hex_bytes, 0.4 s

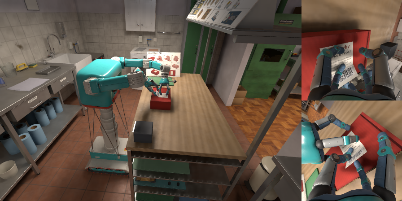R 63 568 1094, 73 68 -7, -68 73 7, 14, tips 0 -10 122, 79 0 120, 0 17 126, -80 0 120. L 126 583 1070, -3 83 -56, 63 -42 -66, 51, tips 0 32 123, 33 0 124, 0 -33 123, -32 0 123. Base. Camera 688, 1 52 85, 100 -3 0

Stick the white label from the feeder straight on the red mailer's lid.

8017F47CB80A800801EC98007CD8138008008008008008008008008008097F581980080080081B8008008007FC8007F3800810802800800800800800800
